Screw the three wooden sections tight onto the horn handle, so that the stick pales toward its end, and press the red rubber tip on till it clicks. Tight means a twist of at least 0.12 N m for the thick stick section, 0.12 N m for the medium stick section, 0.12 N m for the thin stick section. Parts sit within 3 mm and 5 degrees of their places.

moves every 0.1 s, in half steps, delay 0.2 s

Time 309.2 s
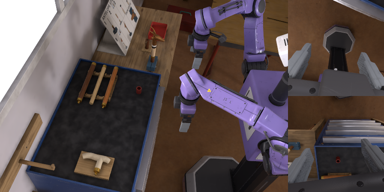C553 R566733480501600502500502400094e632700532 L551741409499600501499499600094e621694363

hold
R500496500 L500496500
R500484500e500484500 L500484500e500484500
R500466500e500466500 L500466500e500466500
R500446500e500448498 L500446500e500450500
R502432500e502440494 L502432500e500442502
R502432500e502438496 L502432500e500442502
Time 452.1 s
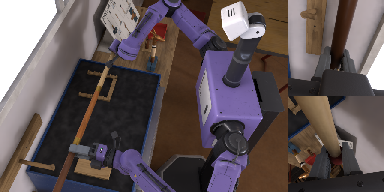C553 R479750508467569564419445519025e540711543 L448748377402501519498400496023e561733308

hold
hold
R504496496
R504496504
R507496511
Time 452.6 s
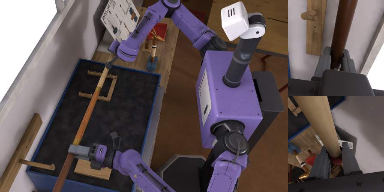C553 R478750508467569564419445519025e540711542 L448748376402501518498400496023e561733308

R507498515498498502525
R505498514
hold
R502500504500500500500
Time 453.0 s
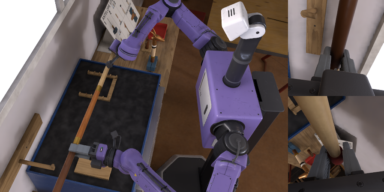C553 R479750510467569564419444518050e541711544 L448748378402501520498400496023e560733309

R502498502
R508492501
R516480503 L500498502
R530460504e525466506 L503502512500500494500
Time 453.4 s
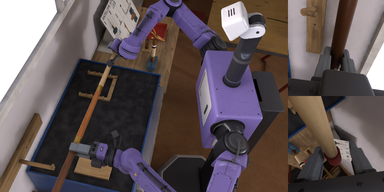C553 R479750510466569564419444518050e542711545 L448748378402501519498400496023e560733309

R545444511e541450511 L504510526499500486500
R559444534e562452529 L508524552496500470500
R569460561 L512540575493500456500
R569490589 L518550597490500445500
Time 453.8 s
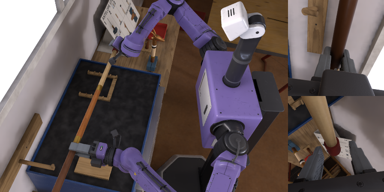C553 R484744511466569564419444518050e547705547 L448749380402505519494400497023e558732310

R565518609 L523556609487502439500e422446558
R560538620 L527560612487502437500
R555546616 L529562610487502435500
R545540593 L530562606487502435500
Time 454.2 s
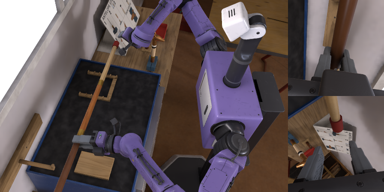C553 R494742524466569563419444518050e562708558 L450757393407533517467406502023e547724318

R535528567 L530562604487500435500
R521516540 L530560604487500435500
L531558608487500433500e425478620
L529552610487500433500
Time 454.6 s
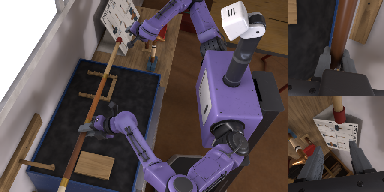C553 R501747538466570563419444518050e573718566 L453767410424564512437423509023e534716333

L531548612489500435500
L533546610489500435500
L537546609489500435500
L536548605489500435500
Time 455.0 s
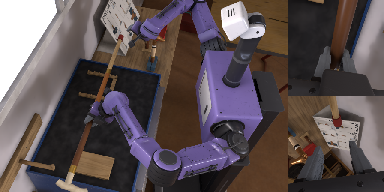C553 R501748539467569564419444518050e574719567 L457777429455589505412455513023e524715353

L536548601491500437500
L531550590494500446500
L526552574495500460500
L516558553498500476500
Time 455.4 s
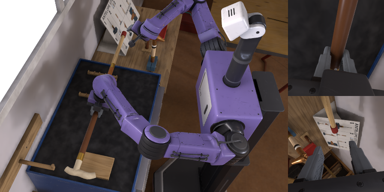C553 R501748540467569564419444518050e574719567 L461785443485599499402485515023e519720377

L511562535
L506554520
L503542512500500500500
hold
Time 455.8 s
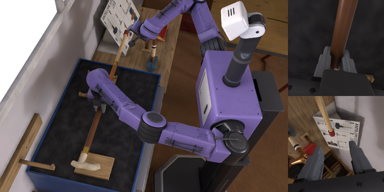C553 R501748540467570564419444518050e574719567 L464795451499600497401499515023e519728389

L500510502
hold
hold
hold
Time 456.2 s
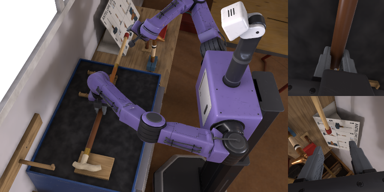C553 R501748540467570564419444518050e574719567 L464799452499600496401499515023e519729390

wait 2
L502500502
L502504502
L502510502
L502512500
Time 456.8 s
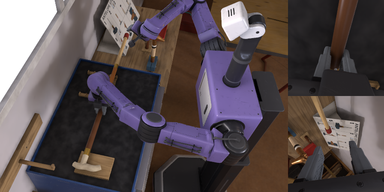C553 R501748540467570564419444518050e574719567 L464800453499600496401499515023e519730390

L500512500
L500512502
L500512502
L500512502
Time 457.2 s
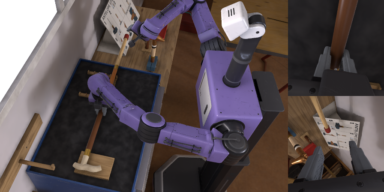C553 R501748540467570564419444518050e574719567 L464802453499600496401499515023e519731390

L500512500
L500512500
L500510500
L502496500
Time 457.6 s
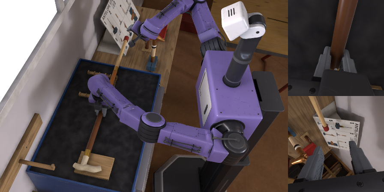C553 R502748540467570564419444518050e574719567 L464804453498600496401499515023e519732391

hold
hold
hold
hold
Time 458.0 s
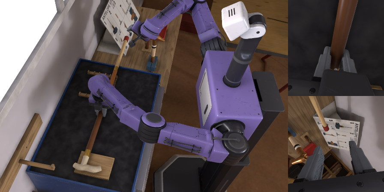C553 R501748540467570564419444518050e574719567 L464804453498600496401499515023e519732391

hold
L500500500500500500525
hold
hold
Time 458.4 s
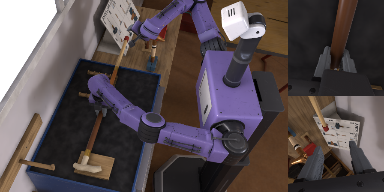C553 R501748540467570564419444518050e574719567 L464803453498600496401499515037e519732391

hold
L500496500
L502484500
L502464498
L502434496
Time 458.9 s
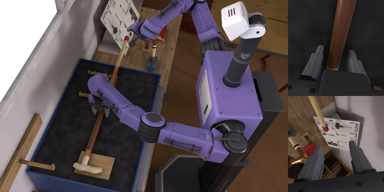C553 R501748540467570564419444518050e574719567 L464803453498600496401499515048e519732391

L505408486
L513392463
L523390438
L531398413
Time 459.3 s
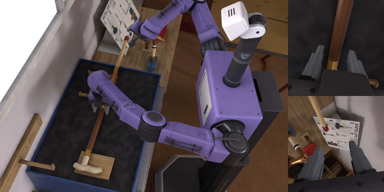C553 R501748540467570564419444518050e574719567 L464793452498600496401499515048e519725388

L533410405
L529432415
L521454438
L513474465500500498500
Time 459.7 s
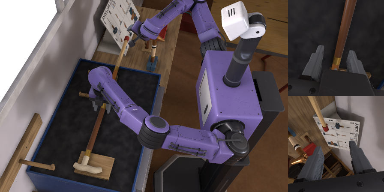C553 R502748540467570564419444518050e574719567 L468778440498600496401498515048e521714372

hold
hold
hold
hold
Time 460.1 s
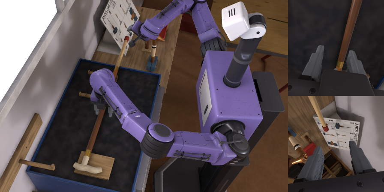C553 R502748540467570564419444518050e574719567 L470774434498600496401499515048e522712367

hold
hold
L500502500
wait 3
L500500500
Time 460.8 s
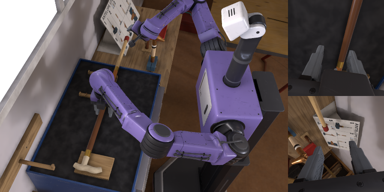C553 R502748540467570564419444518050e574719567 L470774434498600496401499515048e522712367

hold
hold
hold
hold
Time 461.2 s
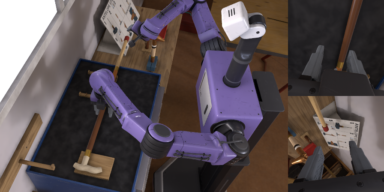C553 R502748540467569564419444518050e574719567 L470774434498600496401499515048e522712367

hold
hold
hold
hold
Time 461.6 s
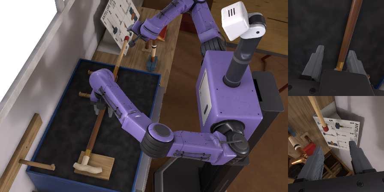C553 R502748540467570564419444518050e574719567 L470774434498600496401499515048e522712367

done
